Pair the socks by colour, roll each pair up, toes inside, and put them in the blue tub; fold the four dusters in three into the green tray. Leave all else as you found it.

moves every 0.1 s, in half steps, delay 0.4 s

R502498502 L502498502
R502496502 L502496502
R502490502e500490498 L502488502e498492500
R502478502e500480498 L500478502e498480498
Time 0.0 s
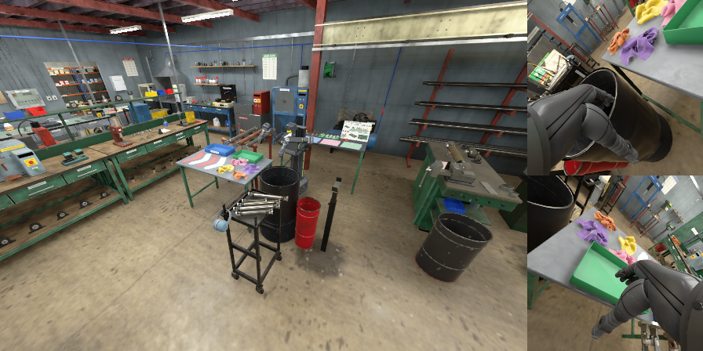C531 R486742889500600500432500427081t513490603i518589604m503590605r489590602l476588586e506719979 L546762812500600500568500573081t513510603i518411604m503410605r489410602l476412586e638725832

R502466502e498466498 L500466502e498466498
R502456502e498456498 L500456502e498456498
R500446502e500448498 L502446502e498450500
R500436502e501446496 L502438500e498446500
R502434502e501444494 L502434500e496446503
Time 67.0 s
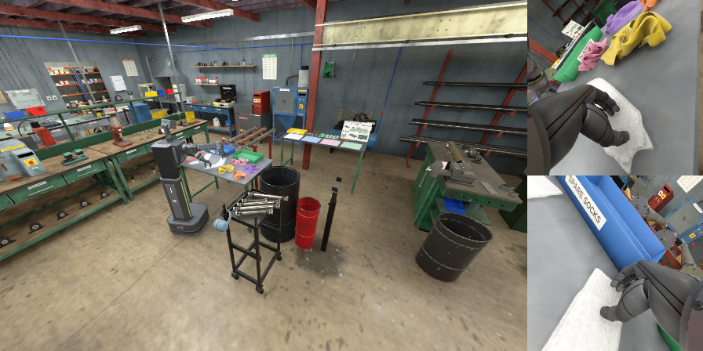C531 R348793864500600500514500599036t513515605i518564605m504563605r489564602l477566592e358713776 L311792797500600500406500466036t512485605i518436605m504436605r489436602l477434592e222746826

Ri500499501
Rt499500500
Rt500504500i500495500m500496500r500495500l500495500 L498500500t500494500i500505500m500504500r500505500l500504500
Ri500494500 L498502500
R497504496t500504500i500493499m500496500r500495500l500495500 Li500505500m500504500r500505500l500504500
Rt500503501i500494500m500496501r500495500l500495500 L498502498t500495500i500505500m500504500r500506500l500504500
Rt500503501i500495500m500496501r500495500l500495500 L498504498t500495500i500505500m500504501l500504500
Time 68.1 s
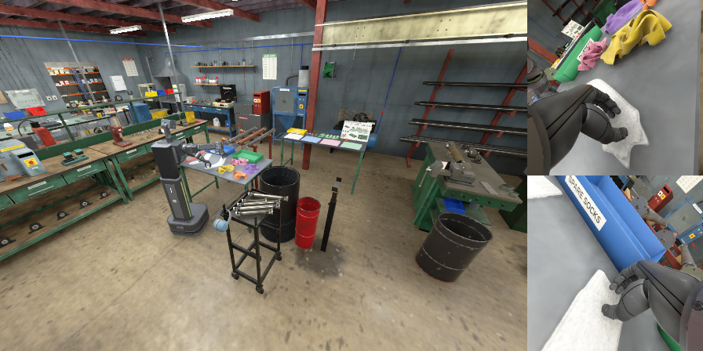C531 R348793864500600500514500599026t513519605i518556605m503558605r489557602l477559592e358713776 L311793797500600500406500466023t512478605i518443605m504442605r489444602l477440592e222747826

Rt500507500i500494500m500495500r500494500l500495500 Lt500495500i500506500m500505500r500506500l500505500
Rt500507500i500494500m500495500r500494500l500495500 Lt500494500i500506500m500505500r500506500l500506500
R500502498t500508499i500494500m500495500r500494500l501495500 Lt500494500i500507500m500505500r500506500l500506500
Rt500509499i500494499m500495500r500494500l501495500 Lt501493500i500508499m500506500r500506499l500506500
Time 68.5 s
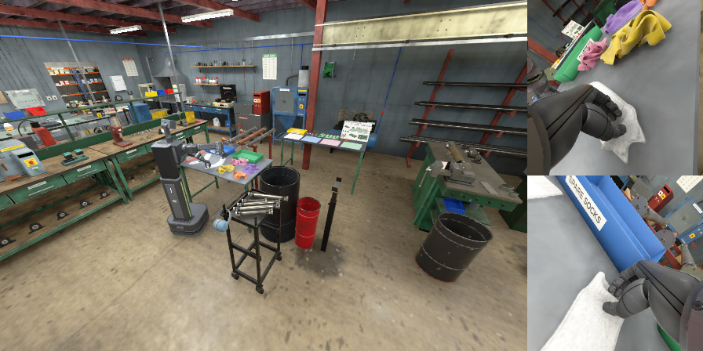C531 R348793864500600500514500599014t512524605i518550606m503551605r489550602l476552592e358713776 L311793797500600500406501466012t512473605i518449606m504448605r489452602l477447592e222747826

Rt500509499i500493498m500495500r500494500l500495500 L498502500t501493500i500509498m500506500l500506500
R498504498t500503499m500494500l500495500 Lt501491499m500506500l500506500
Rt500505498i500497499l500496500 L498504498t501495498m500507499
R498504498t501519494i499492497m501496498 Lt501486496i499506498m500503498
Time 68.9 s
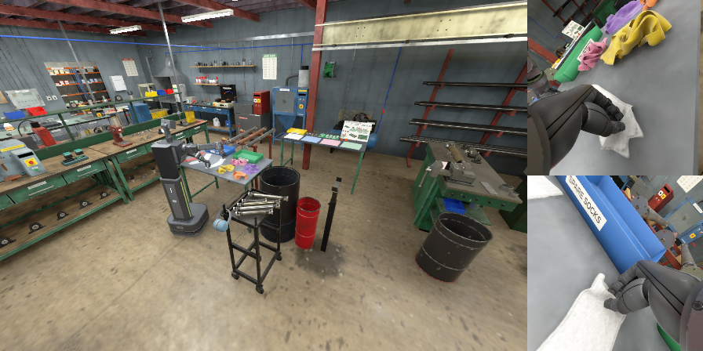C531 R348793864500600500514500599004t512528605i518544606m503545605r489543603l477546592e358713776 L311793797501600500406501466003t512469605i518453607m504453606r489458603l477453592e222747826

Rt503531488i498486494m501495496 L498504498t503473490i498512495m500506496
R500502498t505538480i497482490m501492494 Lt505462482i498518491m501509494
Rt505537480 Lt506464480i498519490
Lt507469482m500509495
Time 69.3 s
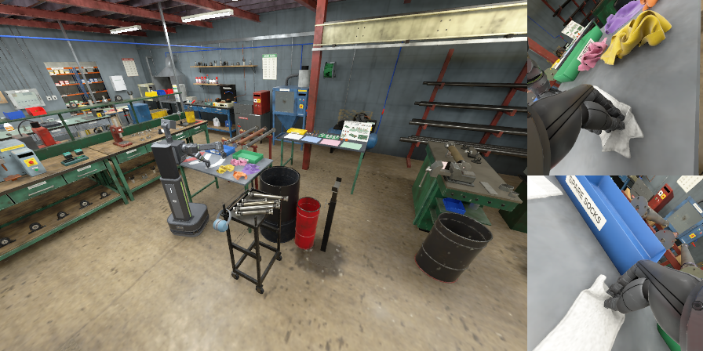C531 R348793864500600500514500599000t512528606i518542605m503540606r489538603l477540592e358713776 L311792797500600500406501466000t512468606i518457606m504458607r489461602l476459592e222747826

Ri497480490 Li498518491
hold
hold
R498504498 L498502500
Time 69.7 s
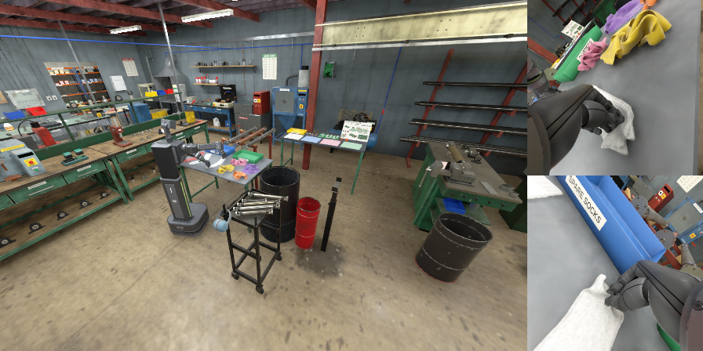C531 R348793864500600500514500599000t513531605i519543606m504543606r489538603l477540592e358713776 L311793797500600500406500466000t512457604i518460605m505458605r489461602l477460592e222747826

L498504500
hold
hold
L498502500
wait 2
R498502498
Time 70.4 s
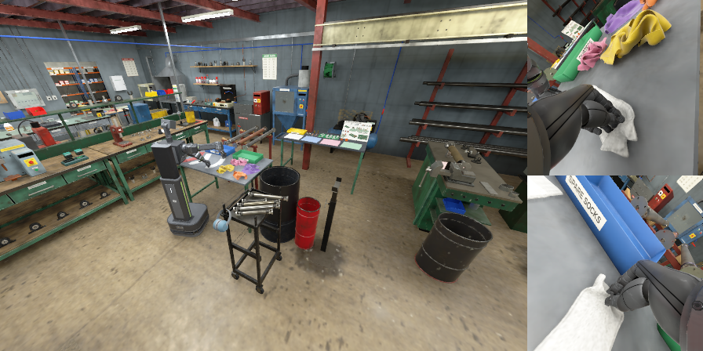C531 R348793864500600500514500599000t513531605i518543606m504543606r489538603l477540592e358713776 L311793797500600500406500466000t510456603i518460605m502459605r489461602l477460592e222747826

L498504498
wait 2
R499486494 L500486502e499506496
R500470490 L501470506e499510494
R499452486 L504452509e502502498
R495442485 L504444509500500500500e507486505
R492436487 L501438506e511466514
R488436492 L499436506e512456518
R482432499 L492430510t502507502i500498501m502499501r500496500l500497500e506440529
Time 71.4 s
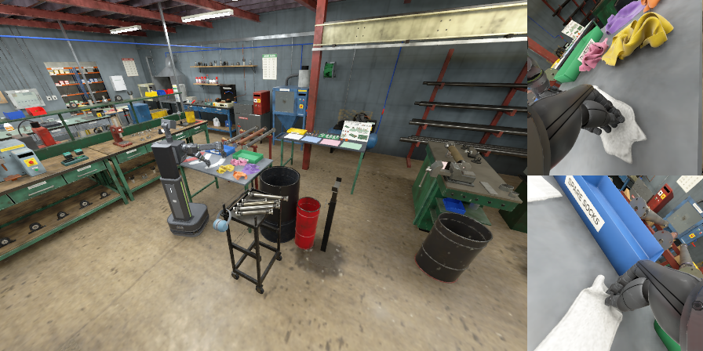C531 R349790863500600500514500599000t513531605i518543606m504543606r489538603l477540592e358712775 L312790798500600500406500466000t510456603i518460605m502459605r489461602l477460592e222748825

R471426507 L480426514e499422539
R458424516 L469426518t502506501l500497500e488408547
R447430522 L459430522t501505500e477404549
R442446527 L454446525t501502499i500501499m500501499e468416545
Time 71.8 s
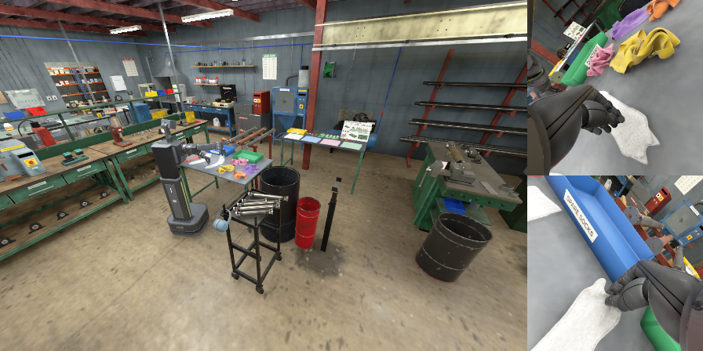C531 R347779861500600500514500599000t513531605i518543606m504543606r489538603l477540592e359710770 L312780799500600500406500466000t510456603i518460605m502459605r489461602l477460592e223744827

R440462529 L450462528t501503500i501500500m499500500e460440538
R441476531 L447478530t501500499i501501500m499501500e452454536
R439484532 L443486531t500500499i501500500e445458535
R435488535 L437490534e443466531
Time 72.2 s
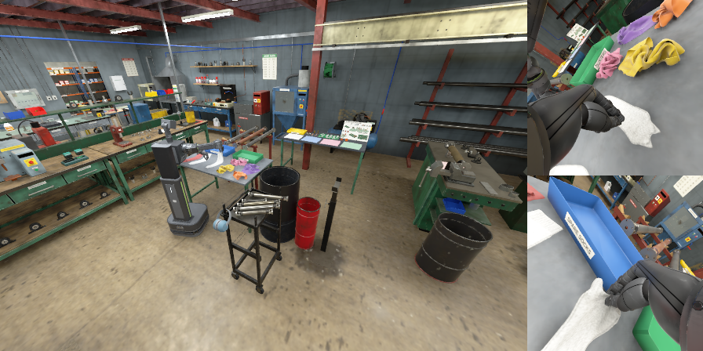C531 R339766865500600500514500599000t513531605i518543606m504543606r489538603l477540592e359706772 L306767803501600500406501466000t511460603i518459605m503458606r489457602l477456592e220726837

R433490535 L435490535t500501500i500499500m500499500e435476531
R433492535 L433492535m500499500e432480527
R433494535 L431494535i501497501e429462525
R435494533 L433496535e431462521
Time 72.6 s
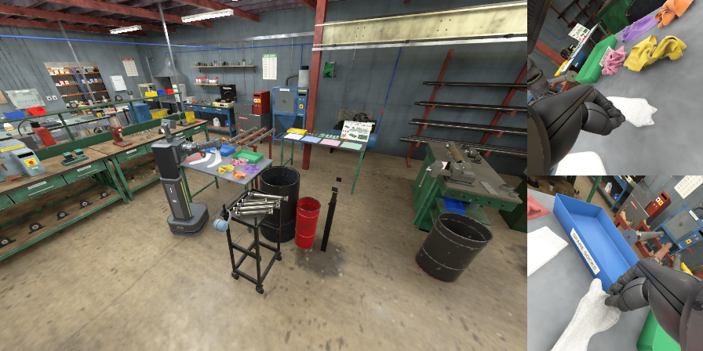C531 R331763870500600500514500599000t513531605i518543606m504543606r489538603l477540592e357704778 L298764808501600500406501466000t511460602i519460605m502459605r489457602l477456592e214720841

R437496532 L435498535t499500499
R441496531 L439498532
R446498528 L444498529i501497501
R463498517 L463498519t499501500
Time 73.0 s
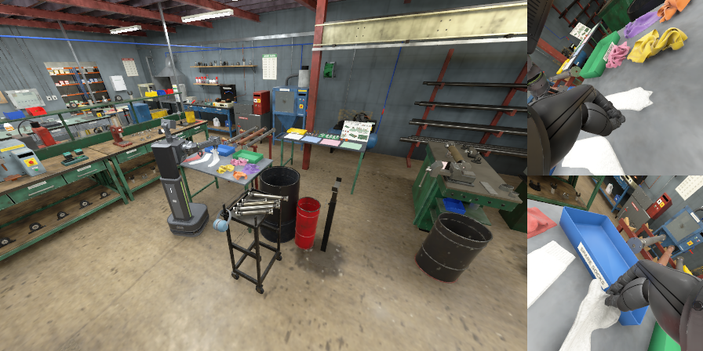C531 R320762876500600499514501599000t513531605i518543606m504543606r489538603l477540592e353702787 L287762815501600500406501466000t511461602i519461605m502459605r489457602l477456592e202715846

hold
Li501498501
hold
L498500498
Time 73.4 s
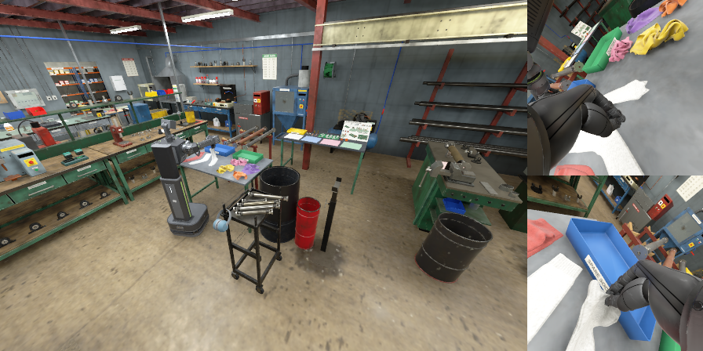C531 R310762882500600499514501599000t513531605i518543606m504543606r489538603l477540592e348701796 L277762820501600500406501466000t511461601i520460605m502459605r489457602l477456592e190712849

hold
hold
hold
R500482492 L495498497i501500500m499499501
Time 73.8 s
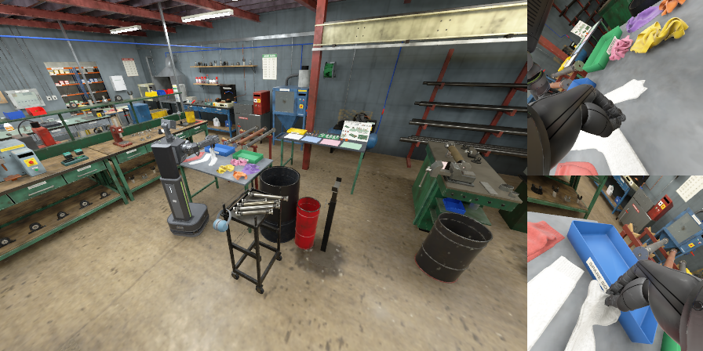C531 R309762882500600500514500599000t513531605i518543606m504543606r489538603l477540592e347701798 L276762821500600500406500466000t511461601i520459605m502459605r489457602l477456592e188712849

R503462483500502500500 L493496495t498505501i501496501m499496501r500497501l499496500
R504444477500504500500 L489494496500498500500t498517502i501487503m499486502r500489501l498487501
R505438471e510472476 L487494494t498528502i500478502m499476502r500481501l499480501
R504432469500504500500 L487494494t500525501i499478500m500479500r500480500l501482500
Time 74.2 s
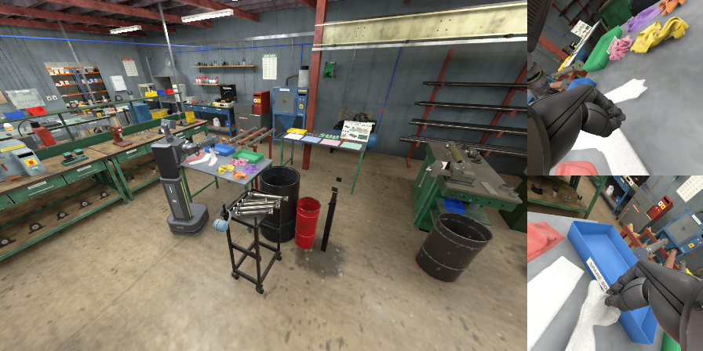C531 R309762883500600500514500599000t513531605i518543606m504543606r489538603l477540592e347701798 L276762821500600500406500466000t511461601i521458605m502459605r489457602l477456592e187712849

R506426466500504500500 L487496494500498500500t501515500i498489499m501487499l501489499
R506420464500506500500 L487496496500496500500i498494497m502494498r501492499l502493499
R505418462 L487496496t501501500i498496498m502498499
R503414461498506500500 L487496494500496500500t501500501r500498500
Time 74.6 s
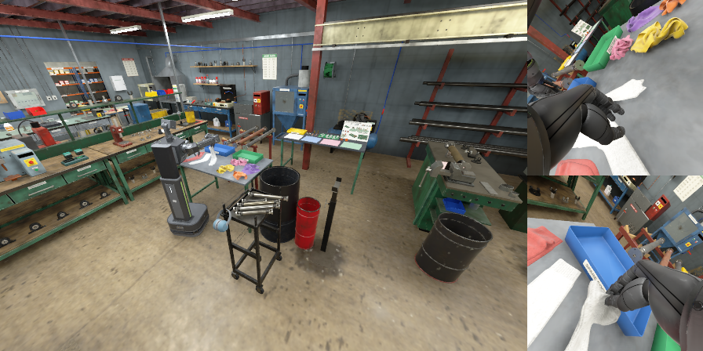C531 R310753879500600500515500599000t513531605i518543606m504543606r489538603l477540592e349698794 L275762820500600500406500465027t509481604i522442609m501440608r489443603l475440593e187711849

R502412459498506500500 L487496494
R502408457498506500500e503464471 L487496494t501499501
R502408455500508498500e500452465 L487498496500496500500t501499500i499500500
R499408453500508498500e493440465 L489498496
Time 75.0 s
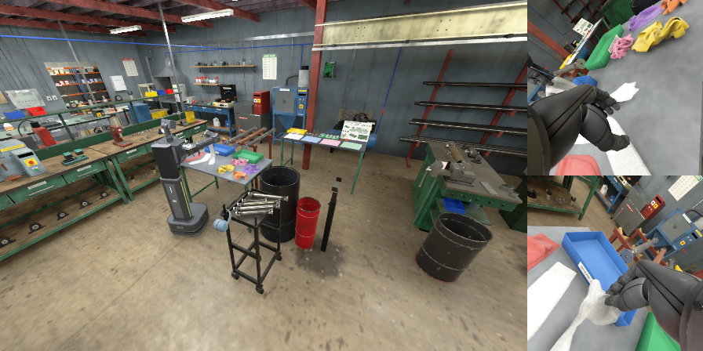C531 R311740873500600501519500598000t513531605i518543606m504543606r489538603l477540592e351694788 L273761820500600500407500463045t510490603i519433606m503432606r490432602l477431592e185711849

R499410453500510500500e489438463 L489500496500496500500t501500500i499501500
R497412454498508500500e487438462 L489498496t501500500
R498414456498508500500e485440462 L489500496500496502500
R496418458498508500500e481440463 Le500488500
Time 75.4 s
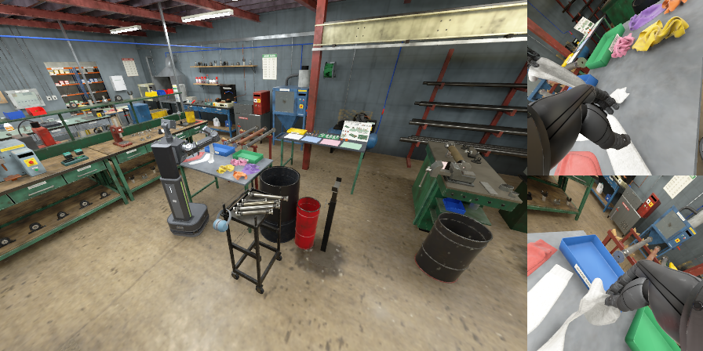C531 R312724866500600500523500597000t513531605i518543606m504543606r489538603l477540592e352688782 L271761819500600500408500461045t511489604i518432606m503432606r489432602l477431592e184711849

R496420458500508498500e481448465 L491498496500496500500e500480500
R497426460500508498500e485462472 Le500476500
R495432462500508498500e488472478 L493498497
R496440466498506500500e486470478 L493500497500498500500e500484500
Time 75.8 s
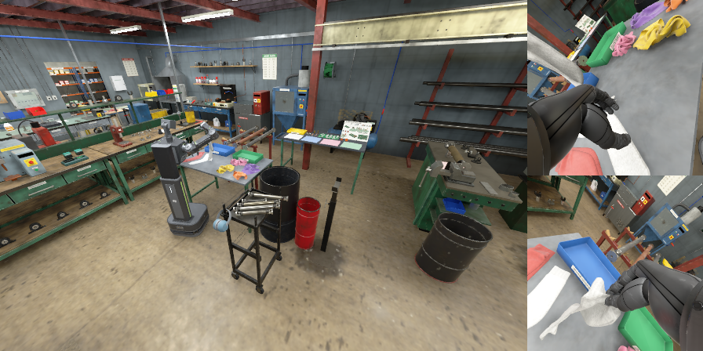C531 R312708857499600500528500596000t513531605i518543606m504543606r489538603l477540592e350675774 L269761819499600500409499459045t512489604i517432606m503432606r489432602l477431592e183711849

R494448471498506500500e483466475
R496464478e486474480
Re492486489
L498498498
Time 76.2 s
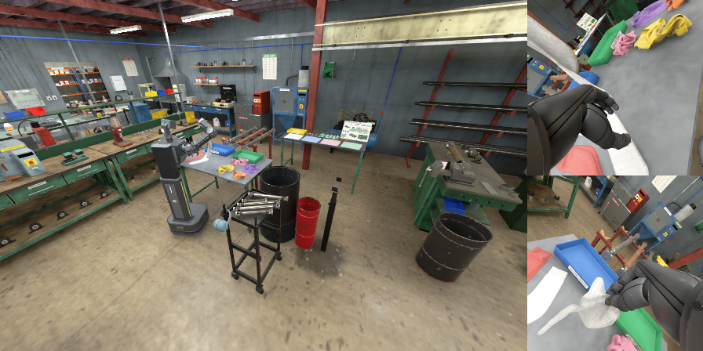C531 R312697852500600500532500595000t513531605i518543606m504543606r489538603l477540592e348671769 L269761819500600500409500458045t512489604i517432606m503432606r489432602l477431592e183708849

hold
hold
hold
hold
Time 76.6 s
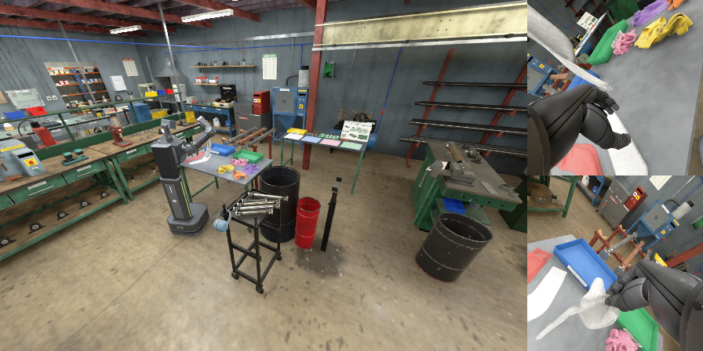C531 R312692848500600500534500594000t513531605i518543606m504543606r489538603l477540592e346666766 L268761819500600500409500458045t512489604i517432606m503432606r489432602l477431592e183706849

hold
hold
R498498498
hold
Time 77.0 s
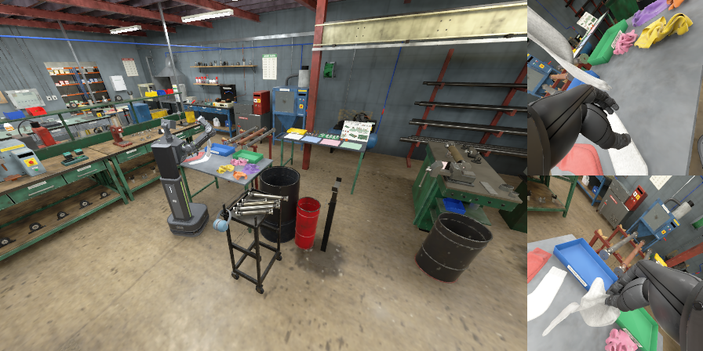C531 R312692849500600499534501594000t513531605i518543606m504543606r489538603l477540592e346666766 L268761819500600500409500458045t512489604i517432606m503432606r489432602l477431592e183706849

hold
hold
hold
hold
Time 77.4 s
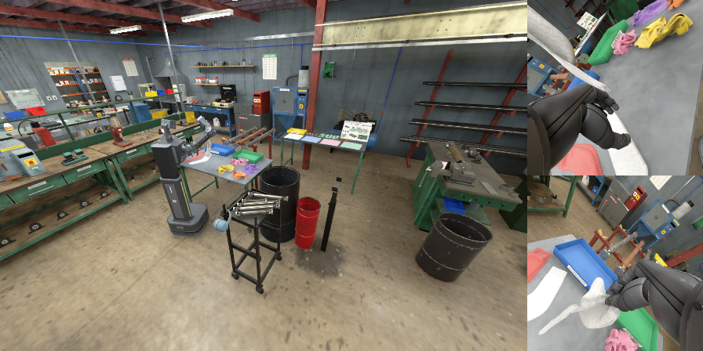C531 R312692849500600500534501594000t513531605i518543606m504543606r489538603l477540592e346666766 L268761819500600500409500458045t512489604i517432606m503432606r489432602l477431592e183706849

hold
hold
hold
hold
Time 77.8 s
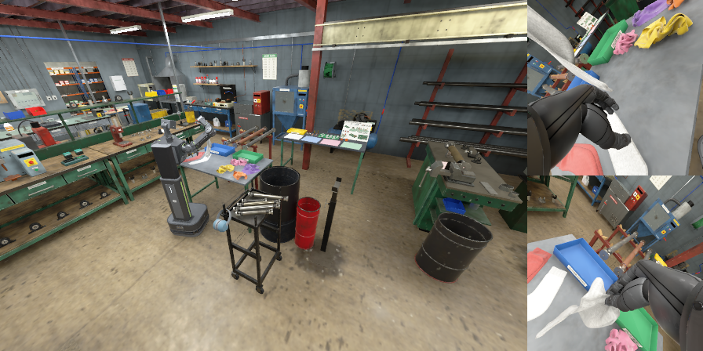C531 R312692849500600500534501594000t513531605i518543606m504543606r489538603l477540592e346666766 L268761819500600500409500458045t512489604i517432606m503432606r489432602l477431592e183706849

hold
hold
hold
hold
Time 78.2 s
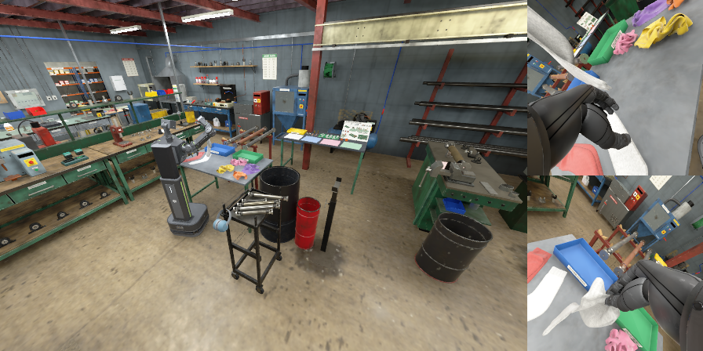C531 R312692849500600500534501594000t513531605i518543606m504543606r489538603l477540592e346666766 L268761819500600500409500458045t512489604i517432606m503432606r489432602l477431592e183706849

hold
hold
hold
hold
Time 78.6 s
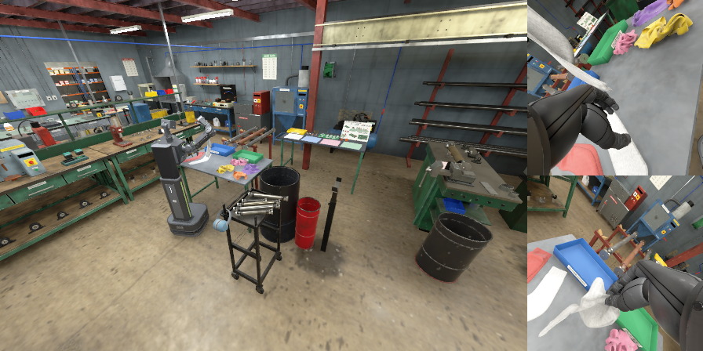C531 R312692849500600500534501594000t513531605i518543606m504543606r489538603l477540592e346666766 L268761819500600500409500458045t512489604i517432606m503432606r489432602l477431592e183706849

hold
hold
hold
hold
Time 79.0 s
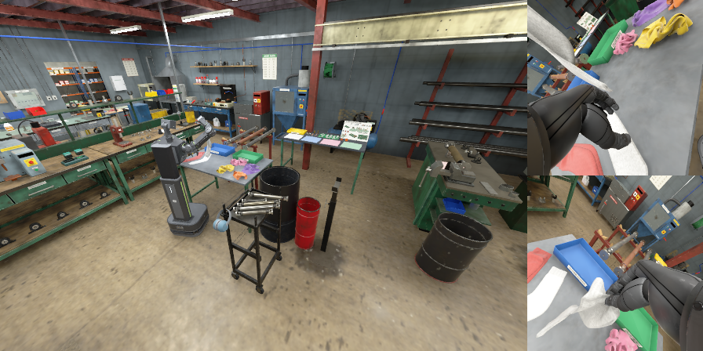C531 R312692849500600500534500594000t513531605i518543606m504543606r489538603l477540592e346666766 L268761819500600500409500458045t512489604i517432606m503432606r489432602l477431592e183706849

hold
hold
hold
hold
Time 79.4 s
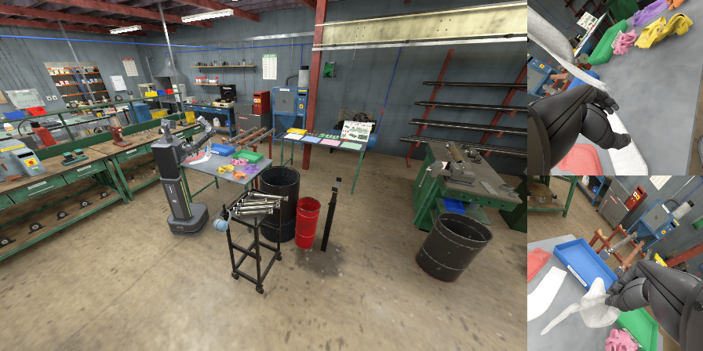C531 R312692849500600500534500594000t513531605i518543606m504543606r489538603l477540592e346666766 L268761819500600500409500458045t512489604i517432606m503432606r489432602l477431592e183706849

hold
hold
hold
hold
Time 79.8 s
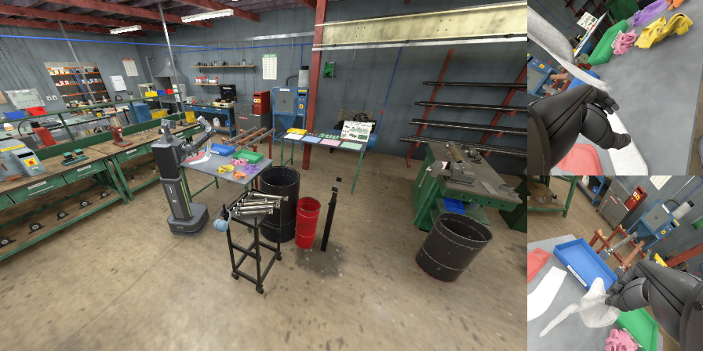C531 R312692849500600500534500594000t513531605i518543606m504543606r489538603l477540592e346666766 L268761819500600500409500458045t512489604i517432606m503432606r489432602l477431592e183706849

hold
hold
hold
hold
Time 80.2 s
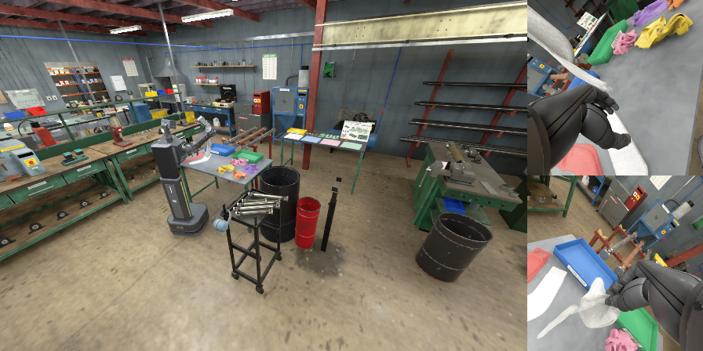C531 R312692849500600500534500594000t513531605i518543606m504543606r489538603l477540592e346666766 L268761819500600500409500458045t512489604i517432606m503432606r489432602l477431592e183706849

hold
hold
hold
hold
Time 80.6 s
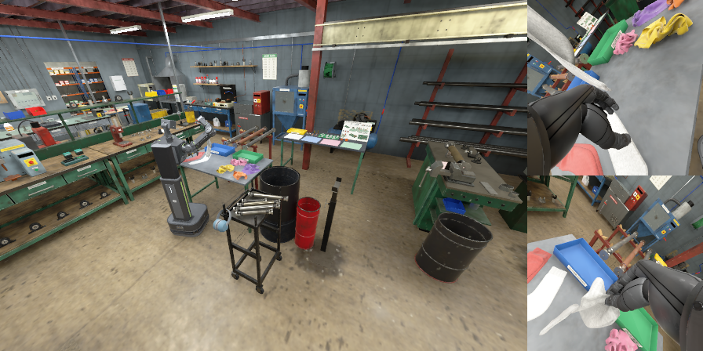C531 R312692849500600500534500594000t513531605i518543606m504543606r489538603l477540592e346666766 L268761819500600500409500458045t512489604i517432606m503432606r489432602l477431592e183706849

hold
hold
hold
hold
hold
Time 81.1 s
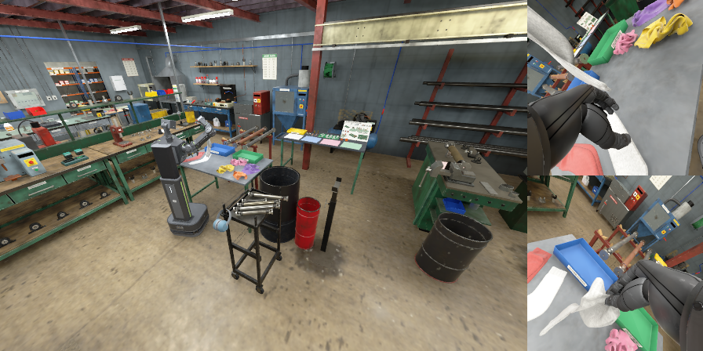C531 R312692849500600500534500594000t513531605i518543606m504543606r489538603l477540592e346666766 L268761819500600500409500458045t512489604i517432606m503432606r489432602l477431592e183706849

R499498496
R505500483502504500500e501498486
R511500470502506500500e504498469
R517502458500508500500e504498458
R517502458500510500500e502498459
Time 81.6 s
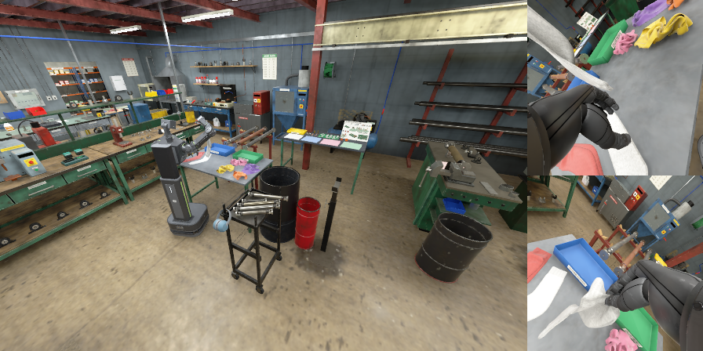C531 R312692849500600500534500594000t513531605i518543606m504543606r489538603l477540592e346666766 L268761819500600500409500458045t512489604i517432606m503432606r489432602l477431592e183706849

R513502471e501498471
R505500485
hold
hold
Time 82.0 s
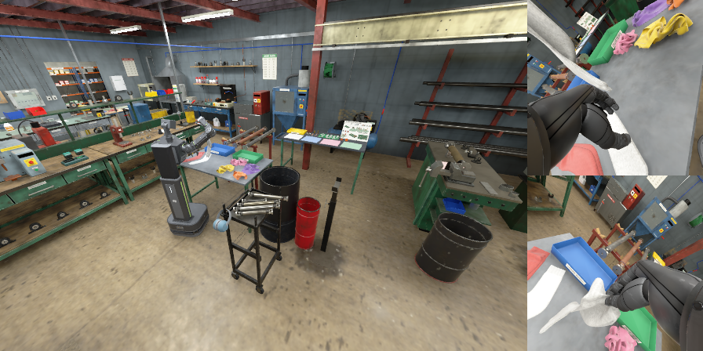C531 R314692845500600500536500593000t513531605i518543606m504543606r489538603l477540592e347666761 L268761819500600500409500458045t512489604i517432606m503432606r489432602l477431592e183706849

hold
hold
hold
hold
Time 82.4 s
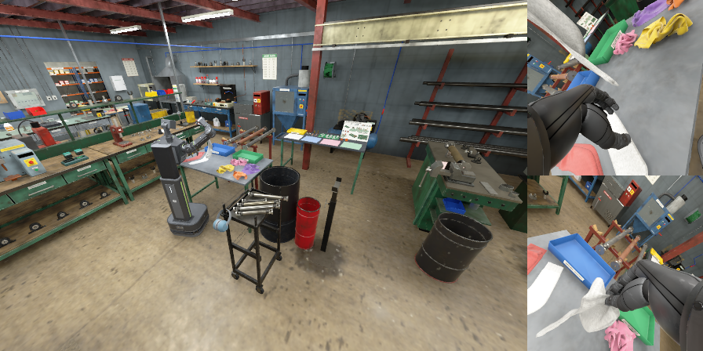C531 R316693841500600500539500592000t513531605i518543606m504543606r489538603l477540592e347666757 L268761819500600500409500458045t512489604i517432606m503432606r489432602l477431592e183706849

hold
hold
hold
hold
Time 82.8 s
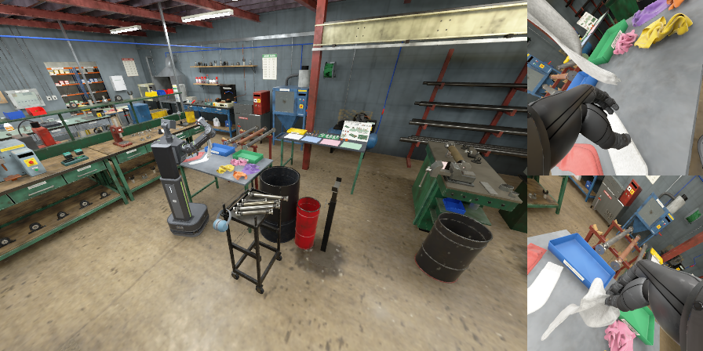C531 R316693841500600500539500592000t513531605i518543606m504543606r489538603l477540592e347666757 L268761819500600500409500458045t512489604i517432606m503432606r489432602l477431592e183706849

hold
hold
hold
hold
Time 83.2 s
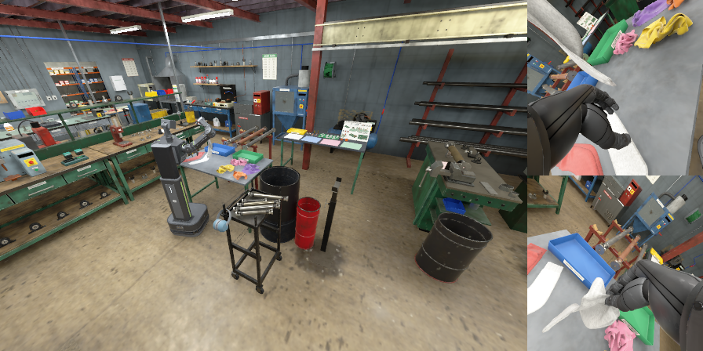C531 R316693841500600500539500592000t513531605i518543606m504543606r489538603l477540592e347666757 L268761819500600500409500458045t512489604i517432606m503432606r489432602l477431592e183706849

hold
hold
hold
hold
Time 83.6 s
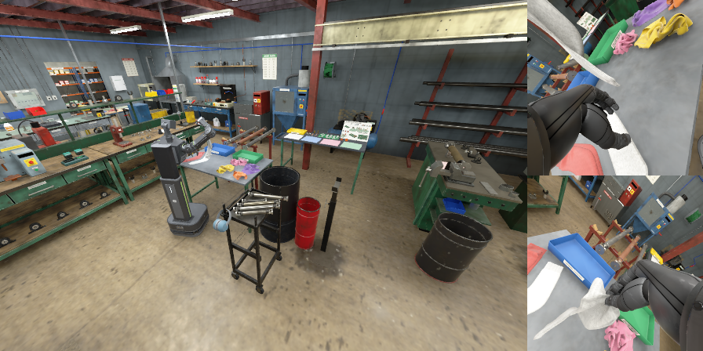C531 R316693841500600500539500592000t513531605i518543606m504543606r489538603l477540592e347666757 L268761819500600500409500458045t512489604i517432606m503432606r489432602l477431592e183706849

hold
hold
hold
hold
